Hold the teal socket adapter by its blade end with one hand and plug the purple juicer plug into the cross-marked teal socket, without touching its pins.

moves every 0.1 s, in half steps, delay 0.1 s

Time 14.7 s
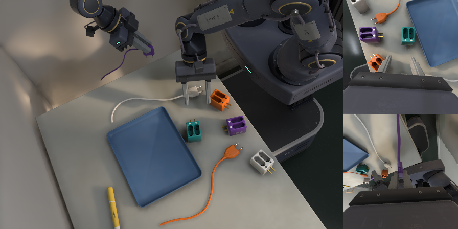C562 R459707413557582499501500600012e477640470 L494729375503587450400500494052e545625379

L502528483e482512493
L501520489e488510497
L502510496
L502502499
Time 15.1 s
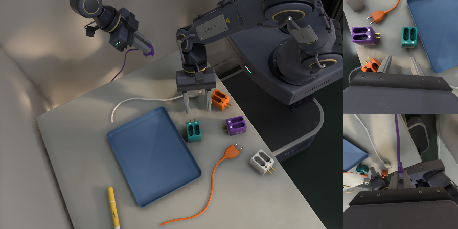C562 R459708413557582499501500600012e477640470 L494735372503587450400500494052e542627377

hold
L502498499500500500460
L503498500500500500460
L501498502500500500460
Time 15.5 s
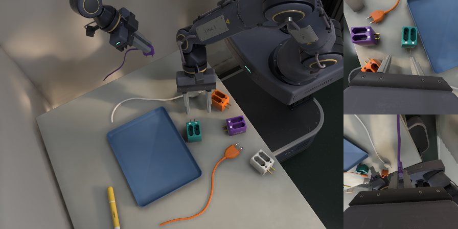C562 R459707413557582499501500600012e477639470 L494735372503587450400500494052e542627377

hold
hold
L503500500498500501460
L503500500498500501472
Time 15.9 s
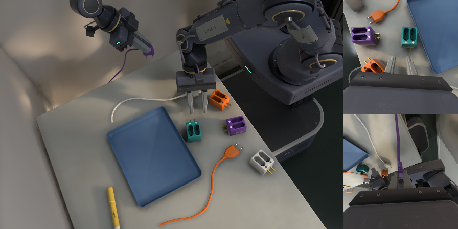C562 R459707413557582499501500600012e477639470 L494735372503587450400500494021e542627377

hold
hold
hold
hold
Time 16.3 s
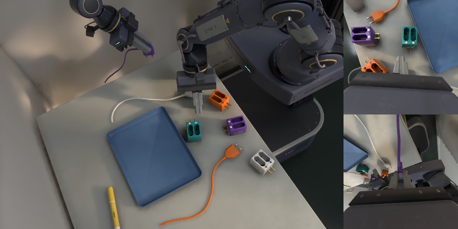C562 R459707413557582499501500600012e477639470 L495735372502586450400499494000e541627377

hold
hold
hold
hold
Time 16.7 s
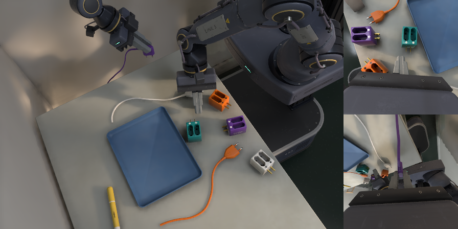C562 R459707413557582499501500600012e477639470 L495735372502586450400499494000e541627377

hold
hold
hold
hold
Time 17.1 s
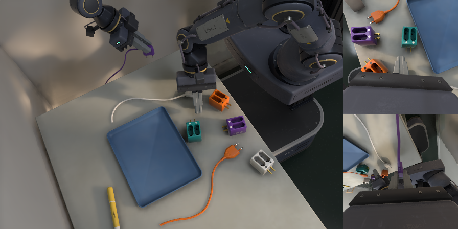C562 R459707413557582499501500600012e477639470 L495735372502586450400499494000e541627377

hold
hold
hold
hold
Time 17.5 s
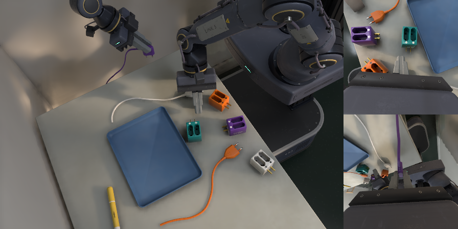C562 R459707413557582499501500600012e477639470 L495735372502586450400499494000e541627377

hold
L496498501502496499540
L490498500502492499540
L483498498502494499540
L480500497500498500540
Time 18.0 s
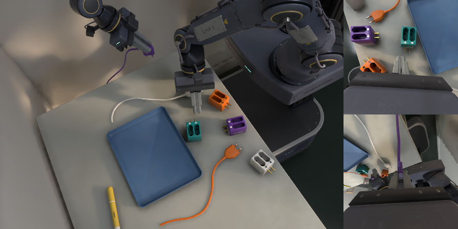C562 R459707413557582499501500600012e477639470 L493735372504587450400500491007e540628377

L485500497500500500536
L489498496
L495498496
hold
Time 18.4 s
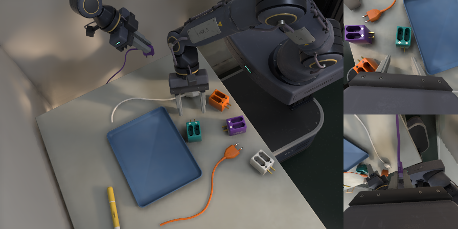C562 R459707413557582499501500600012e477639470 L490735371505587451400501490058e538629377

hold
L503498490
L503498478498500501500
R502500499 L503500465
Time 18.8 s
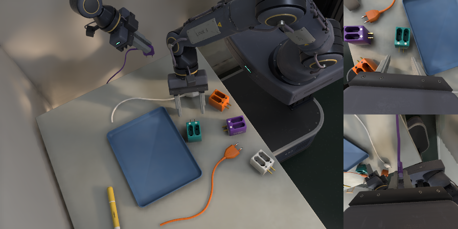C562 R459707413557582499501500600012e477639470 L489735370505587451400500491058e538629377

L502500460
L503498462
L503498468
L503498478
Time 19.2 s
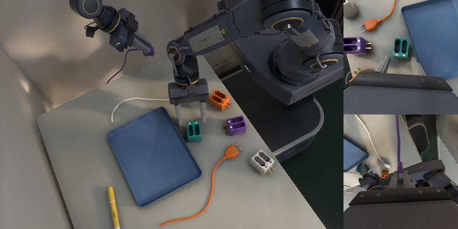C562 R459708413557582499501500600012e477640470 L490735362505587450400500490058e540629374

L501498489
L502500496
L502500499
hold
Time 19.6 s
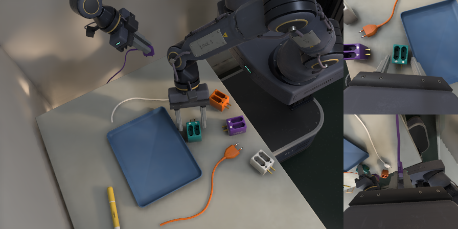C562 R459708413557582499501500600012e477640470 L490735359505587450400500491058e541629373

L501498502500500500460
L501498502500500500460
L501498502498500501460
hold
L501500502500500500460
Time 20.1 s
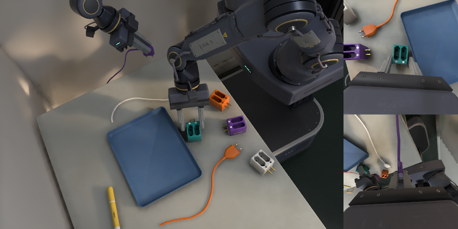C562 R459708413557582499501500600012e477640470 L490735359504586450400500490040e541629373

L501500502500500500490
L501500502500500500490
L503500500500500500490
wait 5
L501484502
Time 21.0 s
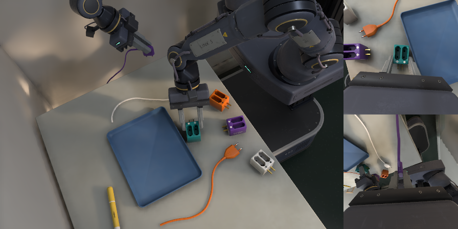C562 R459708413557582499501500600012e477640470 L490735359504586450400500490039e541629373

L501464502500502500500
L497436510500508500500
L495420519500518500500
L487436548500540500500
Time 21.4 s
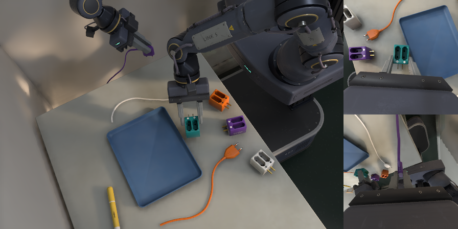C562 R459708413557582499501500600012e477640470 L489725360502586450400500495039e546627374

L479466574500562500500
L478488586500572500500e520492503
R501498502 L477496588500576500500
L477500591500578500500
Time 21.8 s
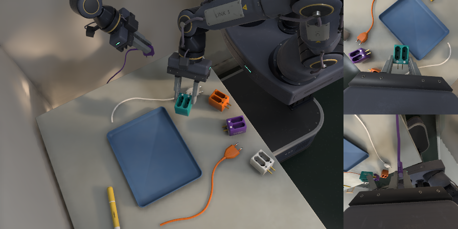C562 R459708413557582499501500600012e477640470 L485719375480586454408500540039e554623375

L477500594500576500500
L478500593502574499500
L481498593502576499500
L483498592501574502500
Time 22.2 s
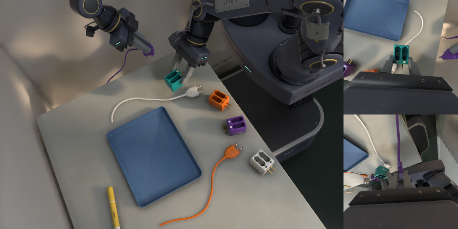C562 R459708413557582499501500600012e477640470 L479719396459587472445501583039e556622376

R503500500 L484504593501574502500
R511502501 L487530581502564499500
R525506503 L491554563502550499500
R545514506 L495562536501530502500
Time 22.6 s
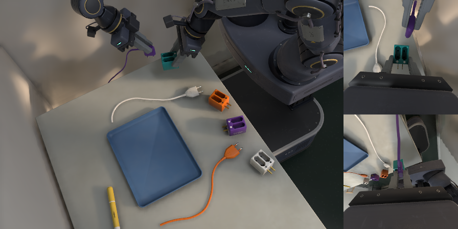C562 R461708413557582499501500600012e477639470 L476723414450587497493500600039e553623375

R556522507 L501554512e456520506
R553530507500498500500 L504538502
R539534505 L503522500
R522528503 L502512499
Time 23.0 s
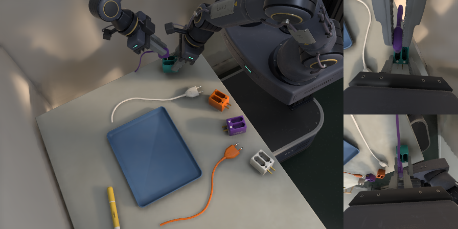C562 R471714415557582500500500600012e480635473 L476734417450586501502500600039e543627376

R508520501 L502506499
R503512500
hold
hold
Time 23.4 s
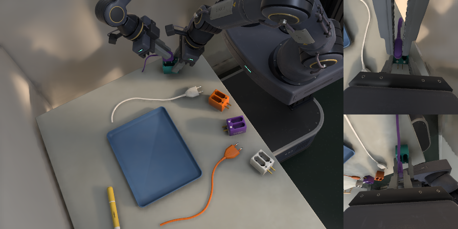C562 R473718415557582500500500600012e480636473 L476735417450586501501500600039e542628376

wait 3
R500498500
hold
hold
R501498502 L501500502
hold
hold
R503504500
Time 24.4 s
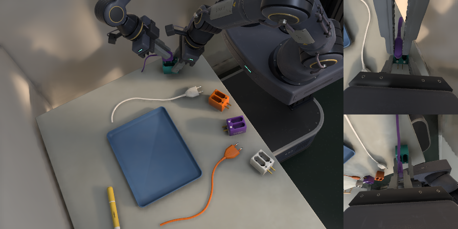C562 R473718415557582500500500600012e480636473 L476735417450586501501500600039e542628377

R504508499
R503510500
R503510500
R501510502
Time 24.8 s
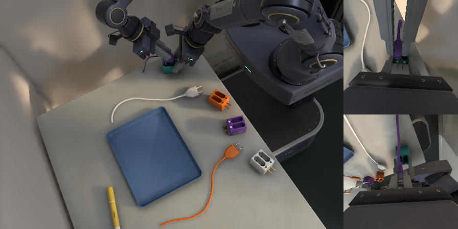C562 R473719415557582500500500600012e480636472 L476735417450586501501500600039e542628377

R501510502
R501512502
R503512500
R503510500
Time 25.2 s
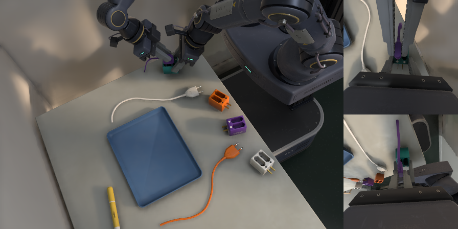C562 R473722415557582500500500600012e479637472 L476735417450586501501500600039e542628377

R501510502
R500510500
R500510500
R501510502
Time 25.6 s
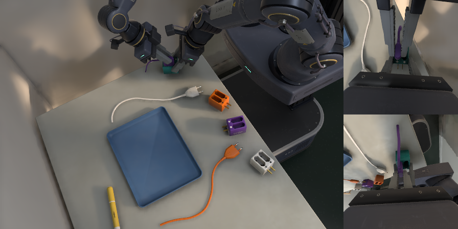C562 R473725415557582500500500600012e478638471 L476735417449586501501500600039e542628377

R501510502
R503514500
R503516500
R501514502
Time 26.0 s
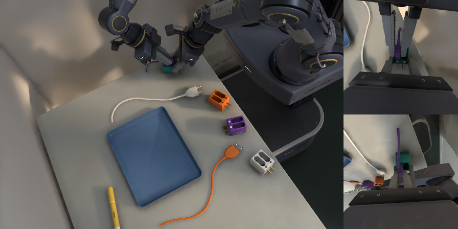C562 R473726415558582500500500600012e478639471 L476735417449586501501500600039e542628377

R501516502
R501518502
R501522502501500502500
R501522502
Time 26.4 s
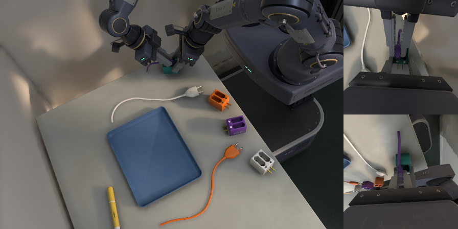C562 R473728415558582500500500600012e477639470 L476735417450586501501499600039e542628376

R501524502
R501528502
R500500500500500500500
R501498502501500502500
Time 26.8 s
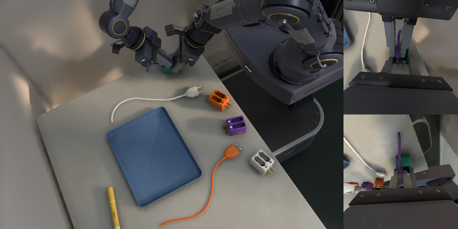C562 R473729415558581500500500600012e476640470 L476735417450586501501499600039e541628376

hold
hold
hold
hold
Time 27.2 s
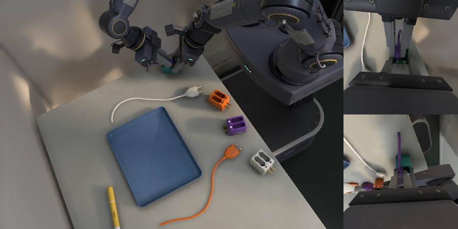C562 R473729415558581500500500600012e477640470 L475735417449586501501500600039e542628376

R501494502
R501488502500500503500
L502500499
hold
hold
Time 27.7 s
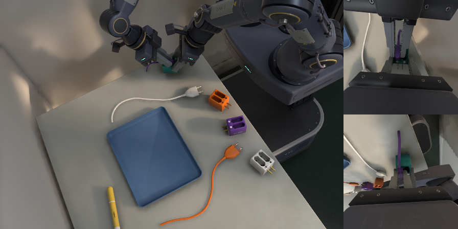C562 R473728415557582500500500600012e477639470 L475734417449586501502500600039e542627377

R503500500
R503504500502500499520 L502506499500500497513
R501504502
R501500502500500500500
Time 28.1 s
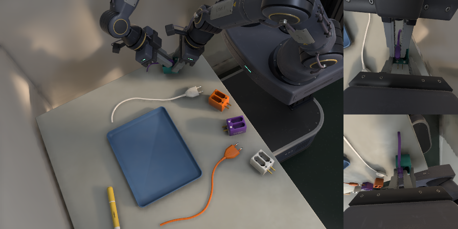C562 R473729415558582500500500600013e477639470 L476735417450586501502499600039e542628376

R501500502
hold
hold
L503498500
R497492500 L507492502
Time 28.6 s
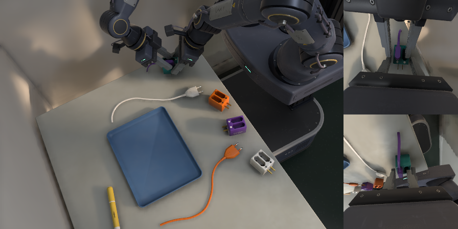C562 R473729415558582500500500600032e477640470 L475735417450587501502499600052e542628376

R490484500 L511482501
R481470502 L518468501
R473458501 L527454499
R464446500 L536444500
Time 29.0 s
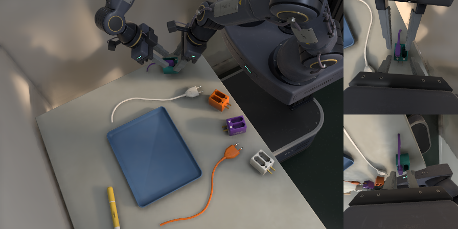C562 R470724415557582500500500600032e477639470 L478730417450587501502499600052e546626376

R460440501 L538440501
R463444501 L536440500
R468452502 L531448501
R478466502 L523466500
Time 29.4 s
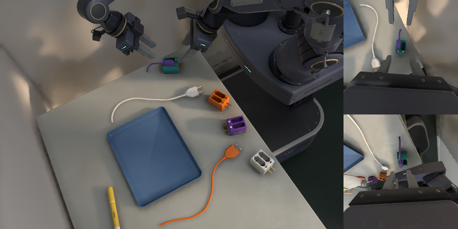C562 R461712415557582500500500600032e477639471 L486717417450586501502499600052e561621374

R487478500 L514478499
R496490501 L506488501
L501496502
hold
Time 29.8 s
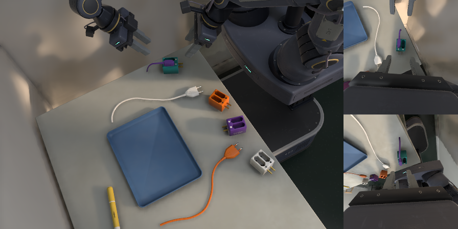C562 R459708415558582500500500600032e476640470 L488713417450587501502499600052e568620373

hold
hold
hold
hold
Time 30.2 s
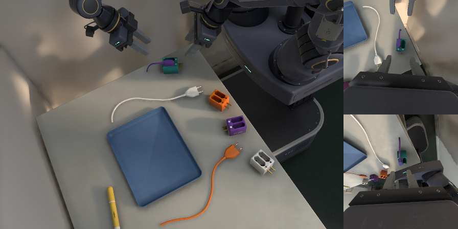C562 R459708415558582500500500600032e476640470 L488713417450587501502499600052e568620373

hold
hold
hold
hold
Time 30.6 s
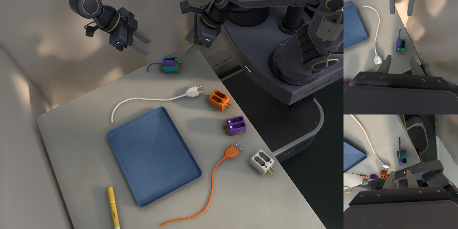C562 R459708415558582500500500600032e476640470 L488713417450587501502499600052e568620373

done
